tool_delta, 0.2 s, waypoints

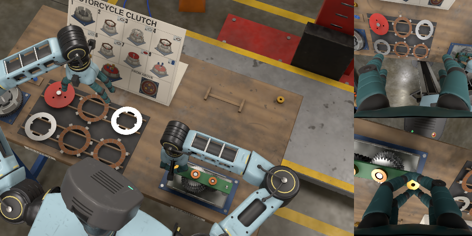R 9 1372 514, 0 100 0, -99 0 15, 0, tips 19 -5 130, 19 2 130, -19 6 131, -19 -2 130. L -242 1158 665, 0 100 0, 96 0 -29, 112, tips 19 66 131, 19 -66 131, -19 -66 131, -19 66 131. Base. Camera 1466, 1 90 44, 100 -1 0

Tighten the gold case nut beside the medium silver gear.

R499500500500500474507t500491501i500510501m500507500r500489501 L500500500 B500500500
